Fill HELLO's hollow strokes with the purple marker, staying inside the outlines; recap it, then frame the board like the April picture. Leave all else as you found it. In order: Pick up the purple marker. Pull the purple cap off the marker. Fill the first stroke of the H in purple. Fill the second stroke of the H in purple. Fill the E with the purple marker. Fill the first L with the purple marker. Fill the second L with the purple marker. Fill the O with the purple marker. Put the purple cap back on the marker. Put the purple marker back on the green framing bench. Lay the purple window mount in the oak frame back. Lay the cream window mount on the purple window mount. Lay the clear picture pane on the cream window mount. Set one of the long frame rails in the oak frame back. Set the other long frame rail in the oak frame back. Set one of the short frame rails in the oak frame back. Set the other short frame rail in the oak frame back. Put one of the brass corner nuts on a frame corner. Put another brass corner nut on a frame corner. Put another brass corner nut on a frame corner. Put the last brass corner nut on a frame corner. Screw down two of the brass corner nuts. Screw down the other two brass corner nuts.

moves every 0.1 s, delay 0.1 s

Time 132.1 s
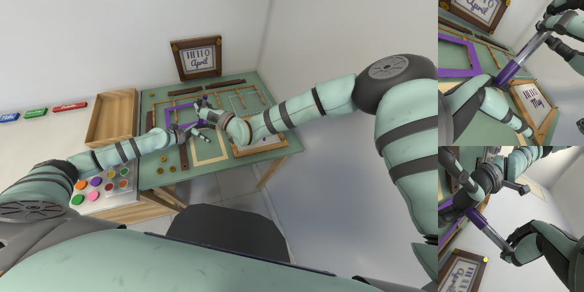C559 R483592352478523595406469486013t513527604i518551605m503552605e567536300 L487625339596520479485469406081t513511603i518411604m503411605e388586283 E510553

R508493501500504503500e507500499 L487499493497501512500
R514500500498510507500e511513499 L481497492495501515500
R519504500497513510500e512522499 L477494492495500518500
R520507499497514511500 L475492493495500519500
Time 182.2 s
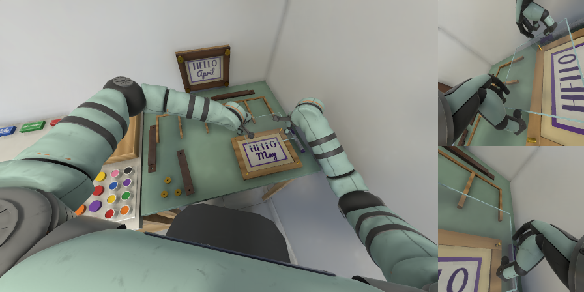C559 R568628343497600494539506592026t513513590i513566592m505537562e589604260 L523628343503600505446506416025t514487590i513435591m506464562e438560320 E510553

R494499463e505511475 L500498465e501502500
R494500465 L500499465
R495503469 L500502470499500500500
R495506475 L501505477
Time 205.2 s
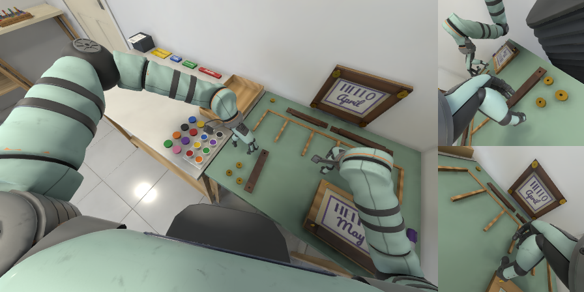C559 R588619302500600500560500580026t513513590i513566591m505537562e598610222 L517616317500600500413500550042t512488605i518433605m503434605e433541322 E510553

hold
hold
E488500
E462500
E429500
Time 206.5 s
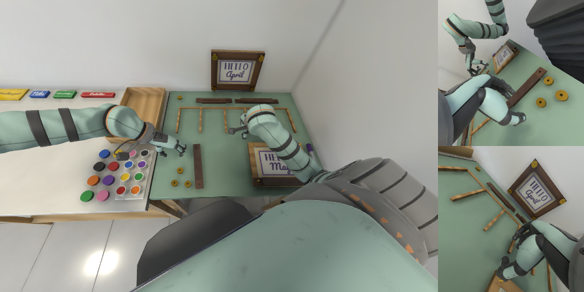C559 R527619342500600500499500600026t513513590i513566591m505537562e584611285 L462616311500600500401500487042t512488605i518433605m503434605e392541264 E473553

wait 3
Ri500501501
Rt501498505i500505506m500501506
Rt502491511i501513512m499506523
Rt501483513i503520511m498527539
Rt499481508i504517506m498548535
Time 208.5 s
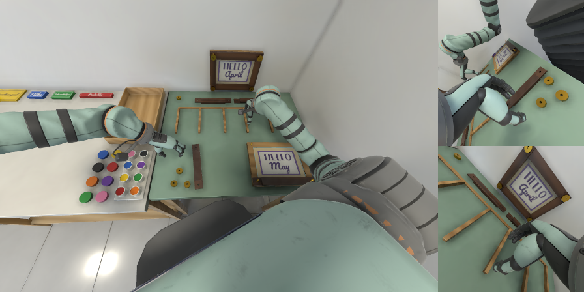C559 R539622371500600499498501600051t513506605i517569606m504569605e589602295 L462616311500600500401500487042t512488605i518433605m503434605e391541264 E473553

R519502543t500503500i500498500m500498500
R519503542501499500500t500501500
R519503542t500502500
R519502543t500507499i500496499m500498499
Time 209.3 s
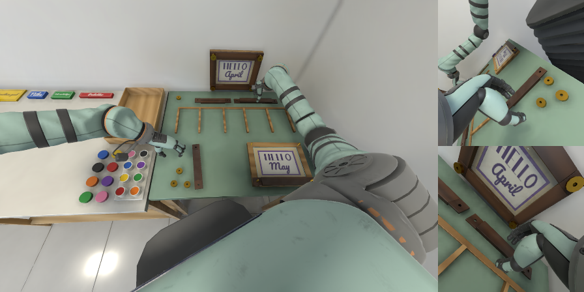C559 R555626407500600499497501600044t513511604i518567606m503567605e581589314 L462616311500600500401500487042t512488605i518433605m503434605e391541264 E473553

R507516515501499499500
R503514506
R501508502
hold
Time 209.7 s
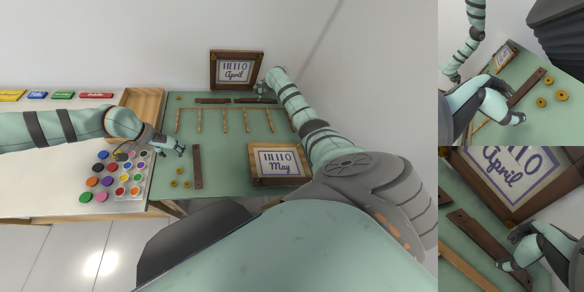C559 R557632412500600499496501600045t513511604i518567605m504568605e578588317 L462616311500600500401500487042t512488605i518433605m503434605e391541264 E473553

R499499499501500500500
hold
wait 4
R499497498
R498497497
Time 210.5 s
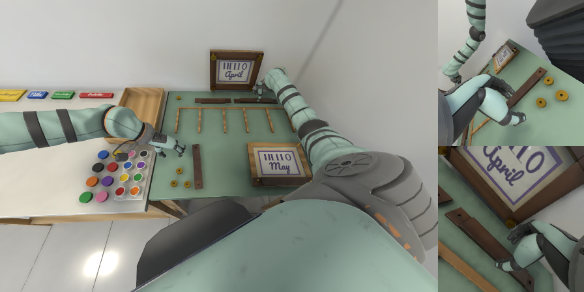C559 R557632412500600500496500600045t513511604i518567605m504568605e578589317 L462616311500600500401500487042t512488605i518433605m503434605e391541264 E473553

hold
hold
R500505498
R500511498
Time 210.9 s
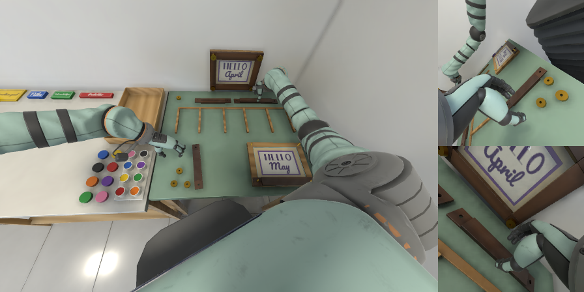C559 R557633411500600500496500600045t513511604i518567605m504568605e577589316 L462616311500600500401500487042t512488605i518433605m503434605e391541264 E473553

R499512498
R500509498
R500504499
hold
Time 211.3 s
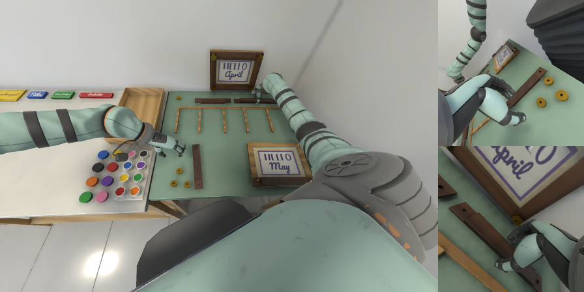C559 R557638411500600500496500600045t513511604i518567605m504568605e576590316 L462616311500600500401500487042t512488605i518433605m503434605e391541264 E473553

hold
hold
Rt500506500i500495500m500495500
Rt500512500i500489500m500489500
Rt500503500i500498500m500499500
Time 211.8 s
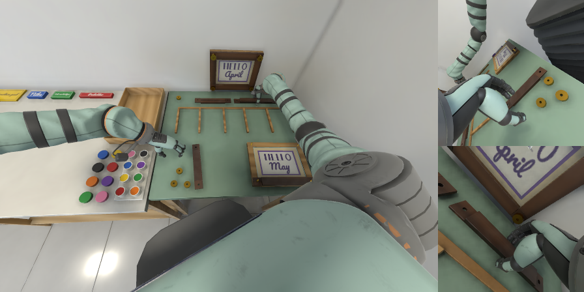C559 R557638411500600500496500600031t513517605i518561605m504561605e576590316 L462616311500600500401500487042t512488605i518433605m503434605e391541264 E473553

Rt500507499i500496500m500498500
Rt500501500m500499500
Rt500507499i500494499m500496499
Rt501511498i500492498m500495499
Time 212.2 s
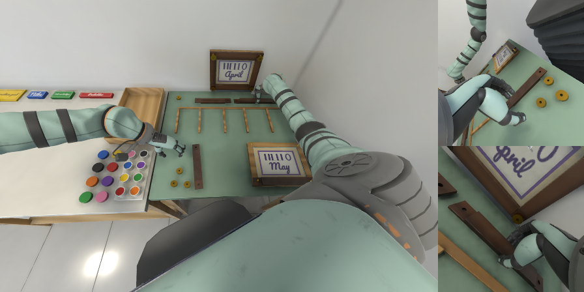C559 R557638411500600500496500600030t513518605i518560605m504561605e576590316 L462616311500600500401500487042t512488605i518433605m503434605e391541264 E473553

Rt501513497i500491498
Rt501513497m500495499
Rt501513497
Ri499491498
hold
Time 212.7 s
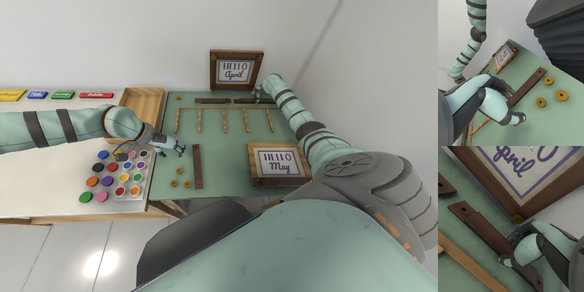C559 R557638411500600500496500600028t513520604i518559605m504560605e576590316 L462616311500600500401500487042t512488605i518433605m503434605e391541264 E473553

hold
hold
hold
Re490506500
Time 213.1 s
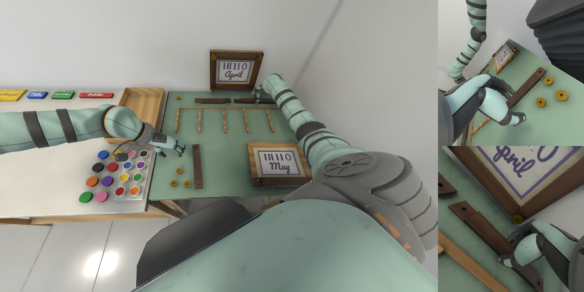C559 R557638411500600500496500600028t513519604i517559605m504560605e576590316 L462616311500600500401500487042t512488605i518433605m503434605e391541264 E473553

Re484510499
Re485509499
hold
hold
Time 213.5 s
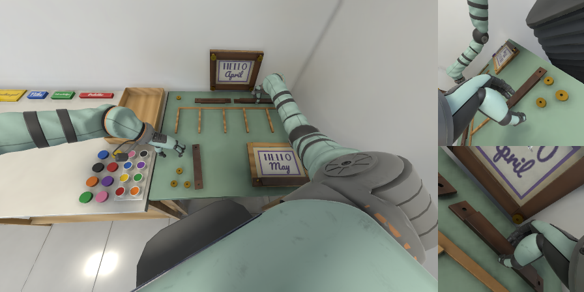C559 R557638411500600500496500600028t513519604i517559605m504560605e572594315 L462616311500600500401500487042t512488605i518433605m503434605e392541264 E473553

hold
R500479498
R500462496
R501462485
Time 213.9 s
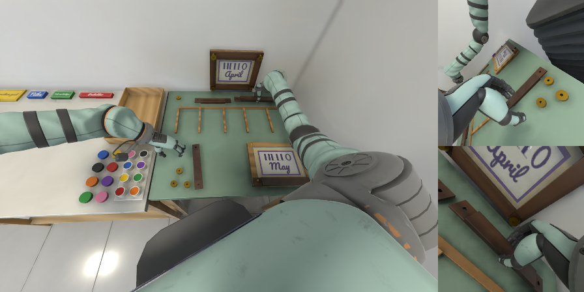C559 R557631411500600500496500600028t513519604i517559605m504560605e573593315 L462616311500600500401500487042t512488605i518433605m503434605e391541264 E473553

R503470472
R506482461
R507493455
R507499452499501500500
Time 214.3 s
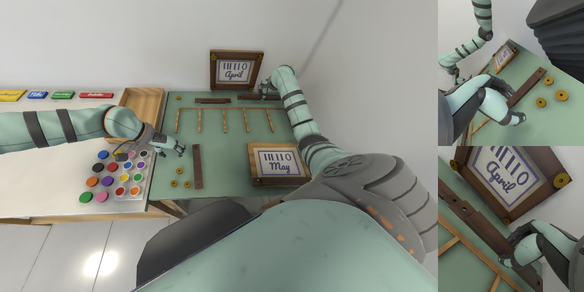C559 R559623396500600501496499600028t513519604i517559605m504560605e582599304 L462616311500600500401500487042t512488605i518433605m503434605e391541264 E473553

R506500452
R506499452
R506499451e514513463
R507499451
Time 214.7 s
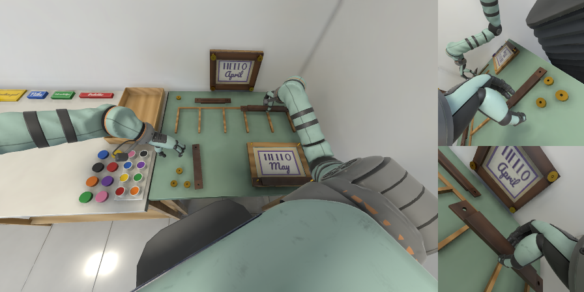C559 R562623375500600501497499600028t513519604i517559605m504560605e590605288 L462616311500600500401500487042t512488605i518433605m503434605e391541264 E473553

R507499452
R507499452499501500500
R507500452
R506500451
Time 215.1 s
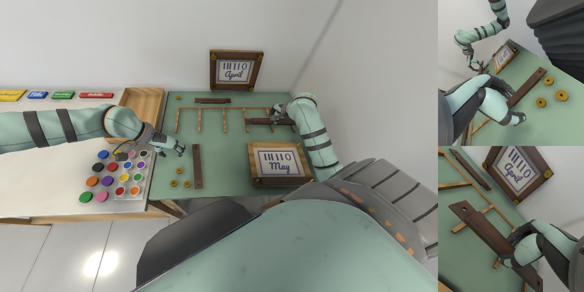C559 R565623355501600501498499600028t513519604i517559605m504560605e596608270 L462616311500600500401500487042t512488605i518433605m503434605e391541264 E473553

R506500453
R505504463
R504509473
R502508483e495503479
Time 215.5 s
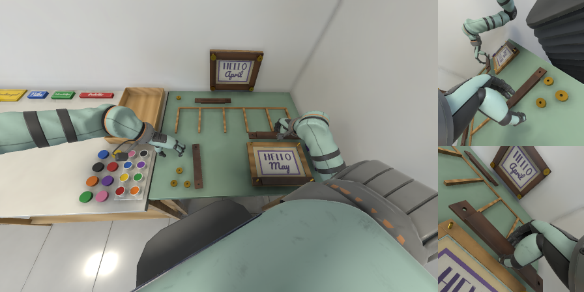C559 R568625338501600500498500600028t513519604i517559605m504560605e598607254 L461616311500600500401500487042t512488605i518433605m503434605e391541264 E473553

R501505490e495503488
R500502495e499500494
R500500497500501500500e500500499
hold
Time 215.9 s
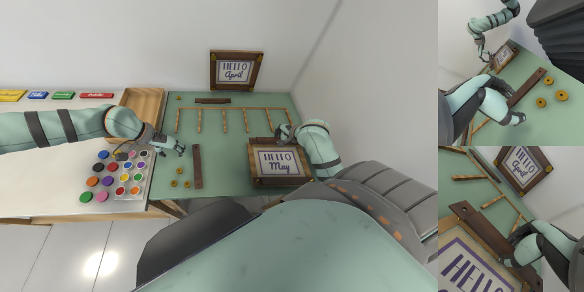C559 R568627337500600500499500600028t513519604i517559605m504560605e597608250 L461616311500600500401500487042t512488605i518433605m503434605e391541264 E473553

hold
hold
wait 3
R500498500
Rt500513497i500492498
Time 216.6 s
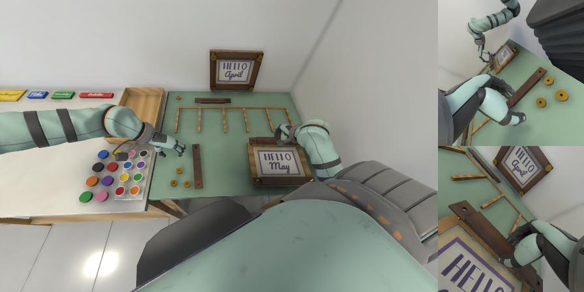C559 R568627337500600500499500600028t513519604i517559605m504560605e597608250 L462616311500600500401500487042t512488605i518433605m503434605e391541264 E473553

hold
hold
R499502499500499500500
R499505499501498499500
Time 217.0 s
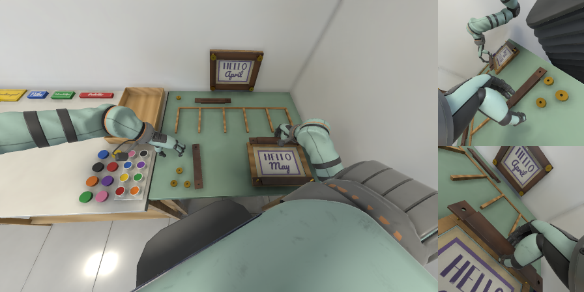C559 R568628337501600500498500600028t512519604i517559605m504560605e597608250 L462616311500600500401500487042t512488605i518433605m503434605e391541264 E473553

R499505499
R499503499
R500502499
R500502499
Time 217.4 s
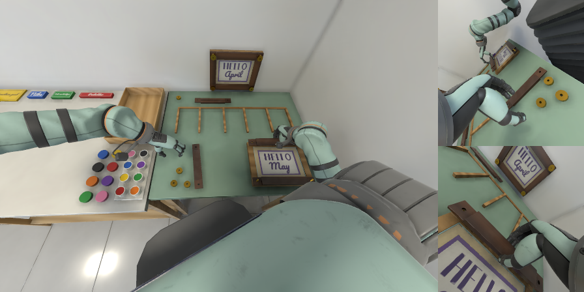C559 R568630337501600501497499600028t512519604i517559605m504560605e596608249 L462616311500600500401500487042t512488605i518433605m503434605e391541264 E473553

hold
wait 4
R500497498
R500495498
hold
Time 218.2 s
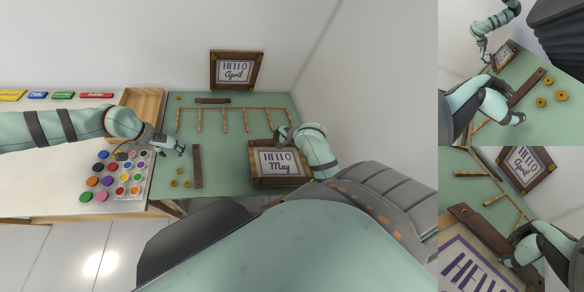C559 R568630337501600501497499600028t512519604i517559605m504560605e596608249 L462616311500600500401500487042t512488605i518433605m503434605e391541264 E473553

R500498499
R500498500
R499498500
R498498499
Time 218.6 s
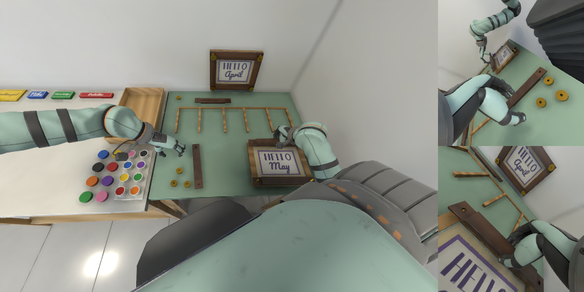C559 R568629337501600501497499600028t512519604i517559605m504560605e596608249 L462616311500600500401500487042t512488605i518433605m503434605e391541264 E473553

R498498498
R499498497
R501499497
R501500498
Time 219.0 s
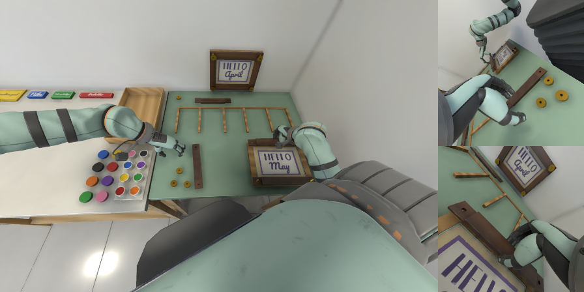C559 R567629337501600501497499600028t512519604i517559605m504560605e596608249 L462616311500600500401500487042t512488605i518433605m503434605e391541264 E473553

R500501500
hold
hold
hold
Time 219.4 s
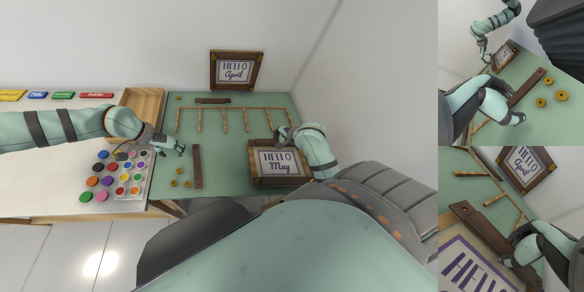C559 R568630337501600501497499600028t512519604i517559605m504560605e596608249 L462616311500600500401500487042t512488605i518433605m503434605e391541264 E473553

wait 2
R500501499
R500504499
R500506499
R499506499
R500504499
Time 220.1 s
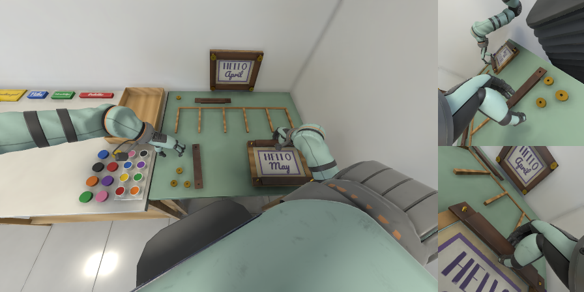C559 R568633337501600501497499600028t512519604i517559605m504560605e595609248 L462616311500600500401500487042t512488605i518433605m503434605e391541264 E473553

R500502499
hold
hold
hold
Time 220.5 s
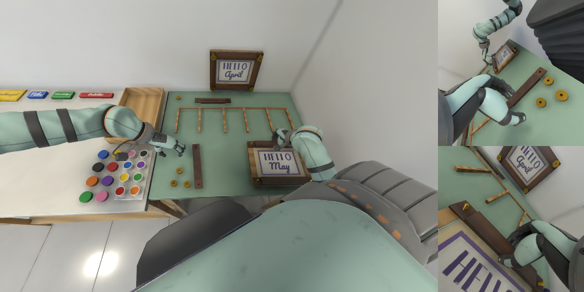C559 R568634337501600501497499600028t512519604i517559605m504560605e595609247 L462616311500600500401500487042t512488605i518433605m503434605e391541264 E473553

Rt501507499i500496500m500498500
Rt500501500i500499500m500499500
Rt500499500i500501500m500501500
Rt500498500i500501500m500502500
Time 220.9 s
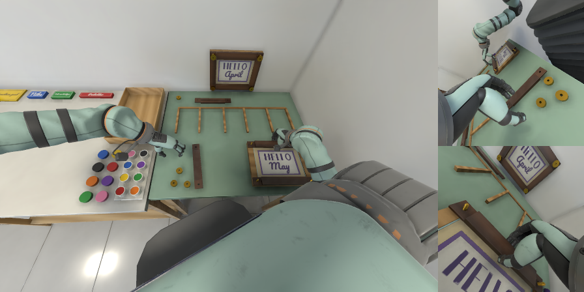C559 R568634337501600501497499600031t513517605i517561605m504561605e595609247 L462616311500600500401500487042t512488605i518433605m503434605e391541264 E473553

Rt500498500i500502500m500503500
Rt500498500i500503500m500503500
Rt500495500i500505500m500504500
hold
Rm500503500
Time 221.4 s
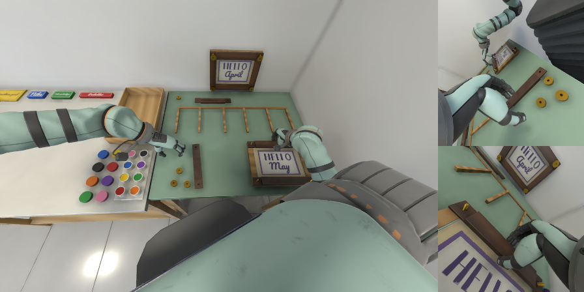C559 R568634337501600501497499600038t513514605i517564605m504565605e595609247 L462616311500600500401500487042t512488605i518433605m503434605e391541264 E473553

hold
Ri500501500
hold
R500497499
R500495499
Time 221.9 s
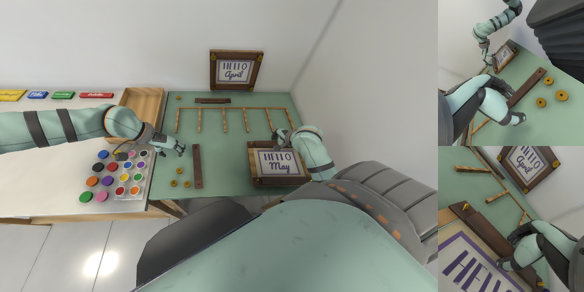C559 R568634337501600501497499600042t513512605i518566605m503567605e595609247 L462616311500600500401500487042t512488605i518433605m503434605e391541264 E473553

R499490499
R499484499
R500485499
R500492499
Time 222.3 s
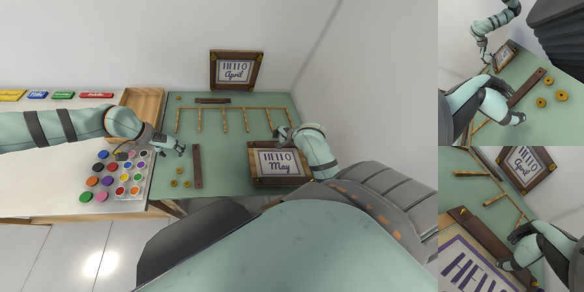C559 R568629337501600501497499600042t513512605i518566605m503567605e597608249 L462616311500600500401500487042t512488605i518433605m503434605e391541264 E473553

hold
hold
hold
Re507495502
Re512491503
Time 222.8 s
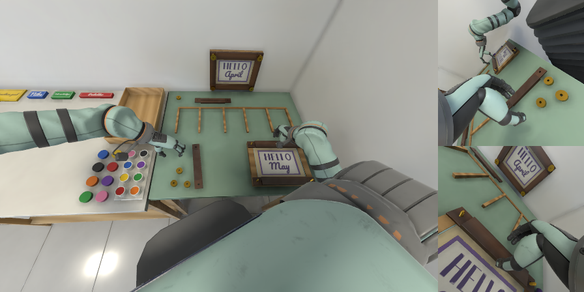C559 R568629337501600501497499600042t513512605i518566605m503567605e598607250 L462616311500600500401500487042t512488605i518433605m503434605e392541264 E473553

hold
R500498498
hold
hold
hold
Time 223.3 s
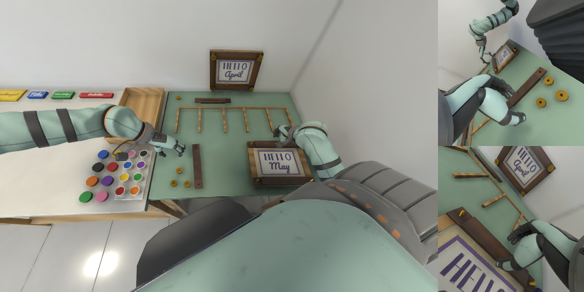C559 R568629337501600501497499600042t513512605i518566605m503567605e600606250 L462616311500600500401500487042t512488605i518433605m503434605e391541264 E473553

R488493511t500499500i500501500m500501500
R475489523
R469492531
R466496534500500500500
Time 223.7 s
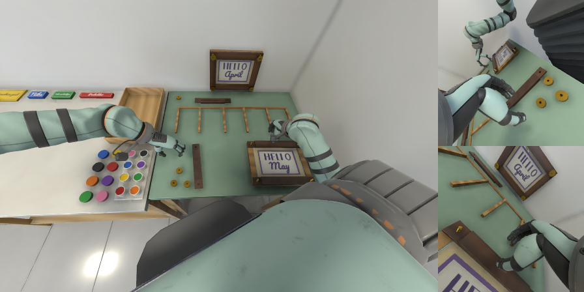C559 R559626346501600500497500600044t512511605i518567605m503568605e596609264 L461616311500600500401500487042t512488605i518433605m503434605e391541264 E473553

R464497534
R464497534
R464497533
R464498534
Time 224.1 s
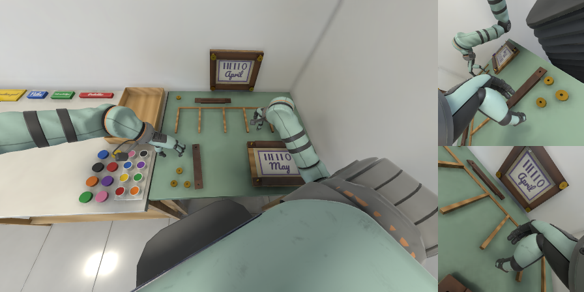C559 R543626362501600500497500600044t512511605i518567605m503568605e584612283 L462616311500600500401500487042t512488605i518433605m503434605e392541264 E473553

R464498534
R464498534501500501500
R464498534
R465498534
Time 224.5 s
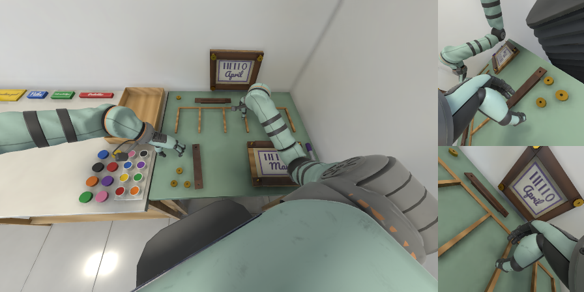C559 R528626377501600500497500600044t512511605i518567605m503568605e570609298 L462616311500600500401500487042t512488605i518433605m503434605e392541264 E473553

R465498534
R464498534
R464498534
R465498534
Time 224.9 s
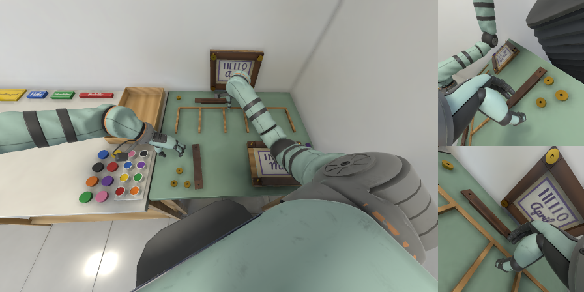C559 R512626393501600500497500600044t512511605i518567605m503568605e555602312 L462616311500600500401500487042t512488605i518433605m503434605e392541264 E473553

R465499534500499501500
R466500532
R476507523501500501500
R487514512
